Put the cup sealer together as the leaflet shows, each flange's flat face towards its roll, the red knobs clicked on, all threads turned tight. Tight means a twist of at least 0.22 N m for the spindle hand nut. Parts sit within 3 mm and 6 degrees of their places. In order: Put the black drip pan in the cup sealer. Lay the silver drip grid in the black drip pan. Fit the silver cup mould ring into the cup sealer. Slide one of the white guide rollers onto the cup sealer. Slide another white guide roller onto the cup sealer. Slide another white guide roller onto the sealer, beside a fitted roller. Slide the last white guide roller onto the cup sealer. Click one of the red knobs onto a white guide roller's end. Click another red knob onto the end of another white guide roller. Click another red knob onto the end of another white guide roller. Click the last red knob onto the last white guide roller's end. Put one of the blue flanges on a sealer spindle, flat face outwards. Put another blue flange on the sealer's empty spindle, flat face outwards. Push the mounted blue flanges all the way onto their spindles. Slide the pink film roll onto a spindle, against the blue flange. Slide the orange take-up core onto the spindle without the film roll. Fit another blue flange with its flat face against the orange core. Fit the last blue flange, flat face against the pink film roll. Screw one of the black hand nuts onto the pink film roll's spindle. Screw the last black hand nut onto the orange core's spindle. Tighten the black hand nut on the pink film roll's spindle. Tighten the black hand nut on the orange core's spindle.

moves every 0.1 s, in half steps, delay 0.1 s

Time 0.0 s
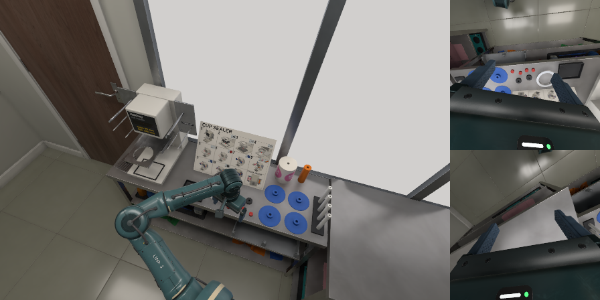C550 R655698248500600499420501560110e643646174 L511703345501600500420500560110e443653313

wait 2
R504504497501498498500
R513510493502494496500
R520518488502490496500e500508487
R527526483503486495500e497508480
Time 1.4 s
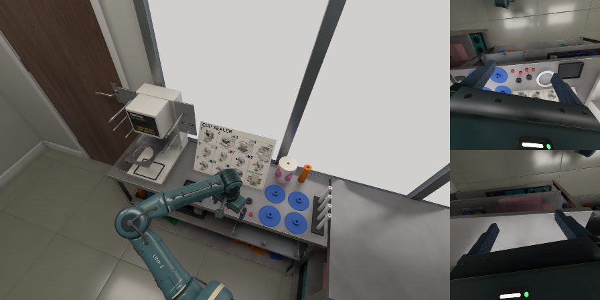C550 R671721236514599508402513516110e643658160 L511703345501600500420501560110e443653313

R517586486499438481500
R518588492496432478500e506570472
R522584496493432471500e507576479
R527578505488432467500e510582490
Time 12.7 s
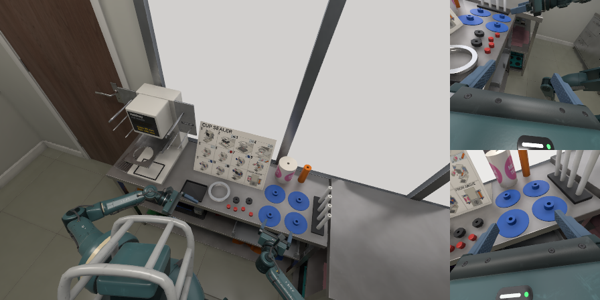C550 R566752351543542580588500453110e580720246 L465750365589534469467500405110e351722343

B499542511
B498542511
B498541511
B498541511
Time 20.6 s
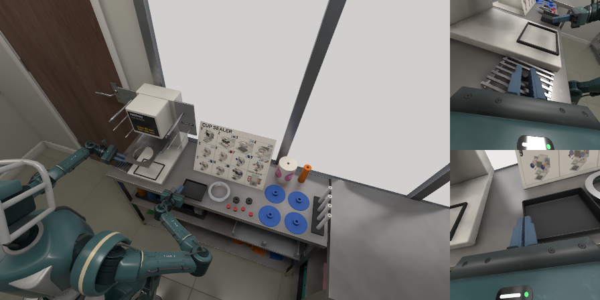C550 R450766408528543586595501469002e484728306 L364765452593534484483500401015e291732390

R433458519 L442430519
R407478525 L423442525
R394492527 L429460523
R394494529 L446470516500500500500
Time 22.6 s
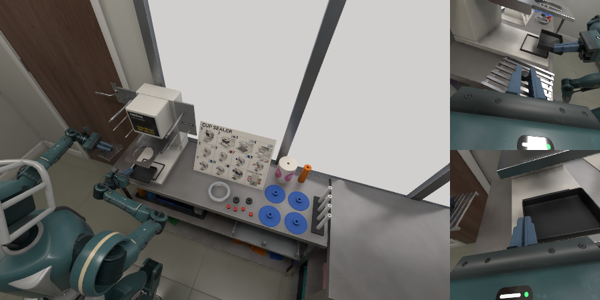C550 R381755427528543586595500469002e432743349 L345747457593534484483500401015e282723392

R516516543489500494500
R517520541489500494500
R512518533493500496500
R505514525496500498500
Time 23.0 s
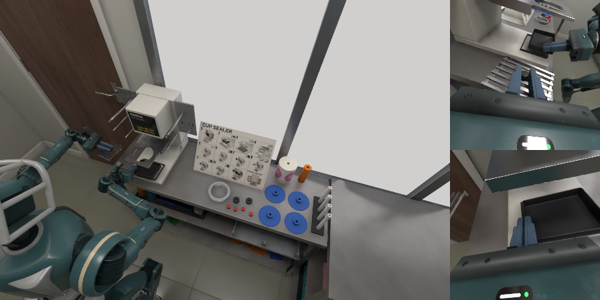C550 R384759436530549582595494469002e430739352 L345747457593534484483500401015e282723392

R499508520
R499504515
R497500510
hold
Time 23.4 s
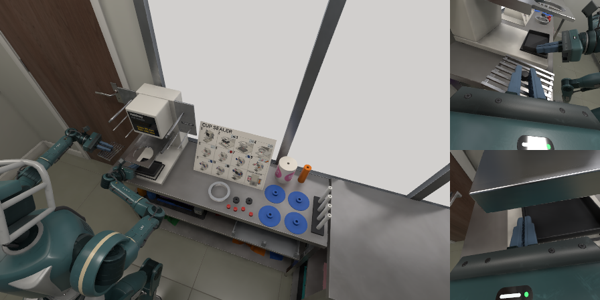C550 R384761440530549581595493469002e429739353 L345747457593534484483500401015e282723392

R498498504
hold
hold
R499500502505498503500
R500502500509498505500
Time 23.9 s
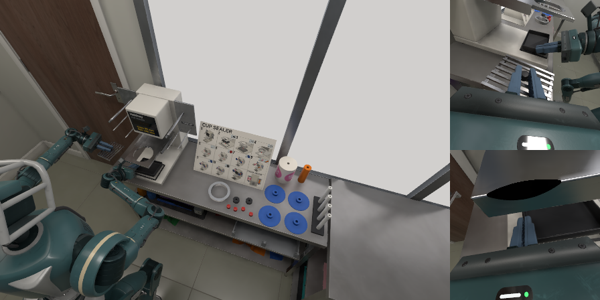C550 R384761440531550581595493468002e429738353 L345747457593534484483500401015e282723392

R501504498513498505500
R500506496514498503500
R501506494512500504500
R501504494
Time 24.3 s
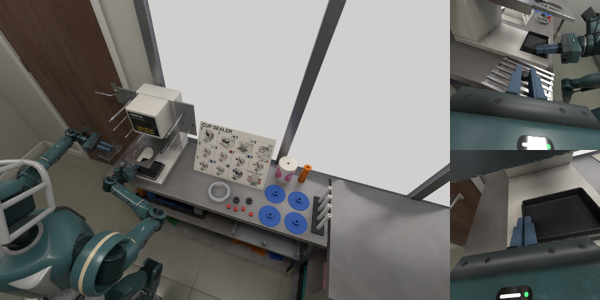C550 R385762439528543586595499469002e431740351 L345747457593534484483500401015e282723392

R502502496
R501502498501500498500
hold
hold
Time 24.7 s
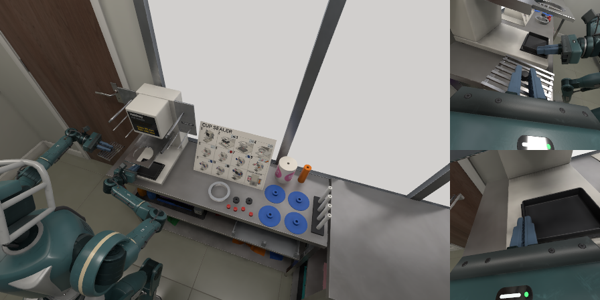C550 R385762439528542586595500469002e431741350 L345747457593534484483500401015e282723392

R500502500500500500520
hold
hold
hold
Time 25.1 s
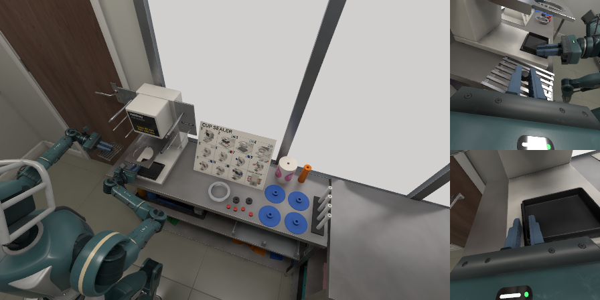C550 R385763439528542586595500469022e431741350 L345747457593534484483500401015e282723392

hold
L504500497501496498500
L509500496504494497500
L516500491507488495500
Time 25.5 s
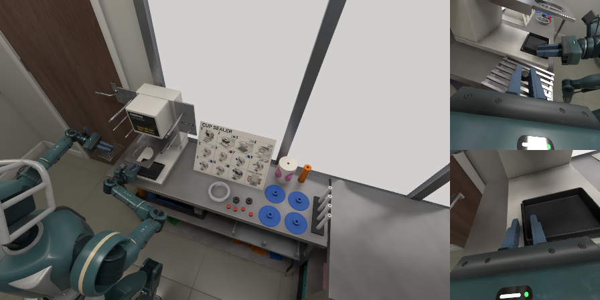C550 R385763439528542586595500469022e431741350 L346747457593534486485501401015e281724392

R501496498 L525500488511482492500
R499476490 L533500481513478489500
R493458476 L539498478516474488500
R482460445 L541498474517470486500
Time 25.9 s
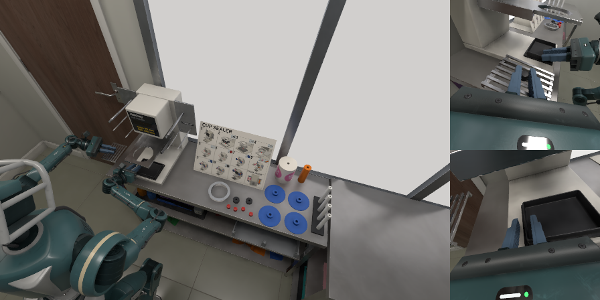C550 R384759437528542586595500469022e432741350 L352747454596529501498509400015e274730384

R472470417 L541496474517468484500
R470468409 L544498474517468486500
R479464425500498500500 L541498474514468487500
R504470454504490497500e535496494 L541498474510466485500
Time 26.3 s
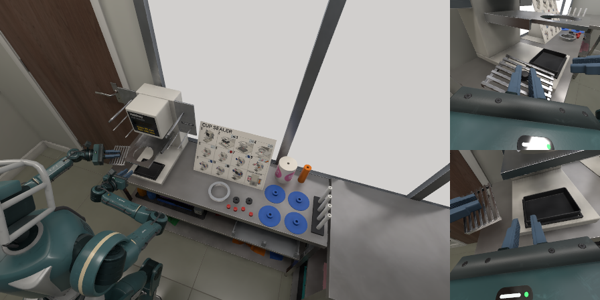C550 R379752421528542587595500469022e432743348 L361747449595518527523520405015e268738373

R533480481507480495500 L540498476508466486500
R544490494508476493500 L536498479505470487500
R540498497507476495500 L527496483504476488500
R538502498507478495500 L525496484503478490500
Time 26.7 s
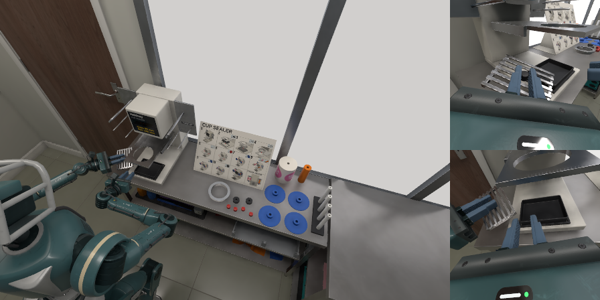C550 R385748417517537591599498483022e444742345 L369747444587508548546521414015e266742366

R540504497509476496500 L528494481503476490500e483434557
R546504495510472494500 L526498482501472489500e504462543
R551504493510470494500 L529504479498470492500
R557502492511466492500 L533504477496466491500
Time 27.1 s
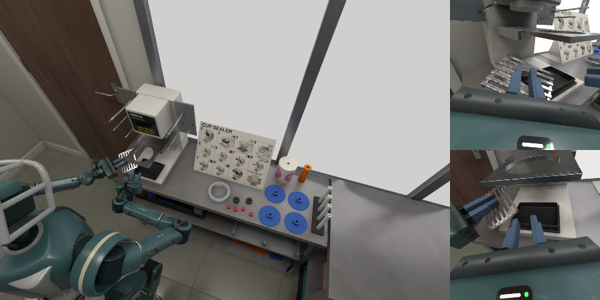C550 R396749415497530596600494504022e466735334 L376747439575501566565518426015e266733376

R561504492511464492500 L535504473491464491500
R562504490513464493500 L536504472489464492500
R559504491513464493500 L533504472488464493500
R559504488514464491500 L533506472488464493500
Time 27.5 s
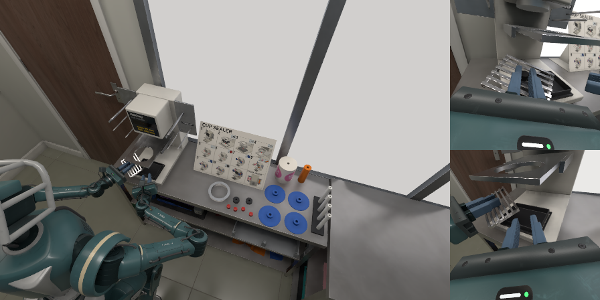C550 R407749414477523595596488526022e479727322 L382748434558502581581510442015e275740376

R556502489511464492500 L533504472487466495500
R551502489510468494500 L529506475485470499500
R546502491510470494500 L526506478485472499500
R545506488506472492500 L526506478484474500500
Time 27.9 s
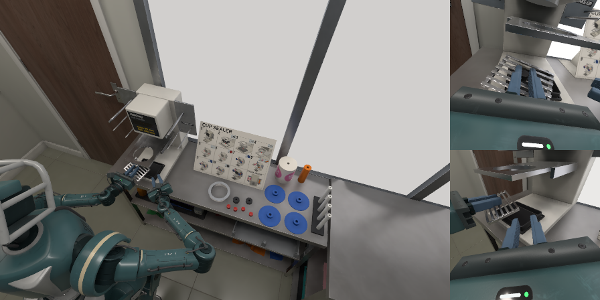C550 R419750411455517588586480547022e487721308 L389750428537510592593503462015e292750374

R550508488503474490500 L528506474483474502500
R557510487498476487500 L529506472480474503500
R559508488492478485500 L529508472478472502500
R558504490487482482500 L527506476480474503500
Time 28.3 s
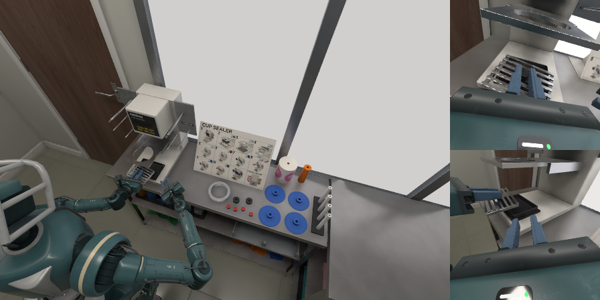C550 R430752409441521578573474562022e484730296 L395751423519523595598501481015e309755370

R556506489480488478500 L523506478485480503500
R556508489475492475500 L516502483488486501500
R559508488473492474500 L507502490494492499500
R561510488471492473512 L505500496497496501500
